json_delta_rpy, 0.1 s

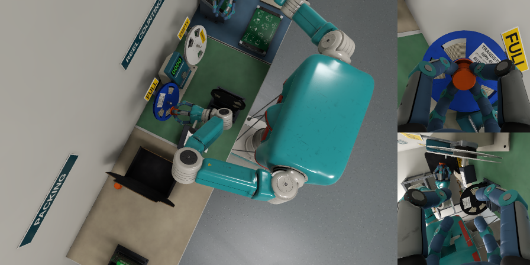R 507 -333 226, 3 95 -32, -83 -15 -53, 46, tips 0 -30 123, 29 0 123, 0 30 123, -30 0 123. L 501 146 199, 94 19 -29, 21 33 92, 19, tips 0 18 120, 18 0 121, 0 -15 120, -15 0 120. Base. Camera 310 336 1279, 6 -13 -99, -91 -41 0

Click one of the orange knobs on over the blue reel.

{"left": {"position": {"x": -0.9, "y": -7.0, "z": -4.7}, "rotation": {"roll": -0.6, "pitch": -0.4, "yaw": -0.4}, "grip": 0.04, "ring": {"ring_x": -1.0, "ring_y": 0.0, "ring_z": 0.5}}}
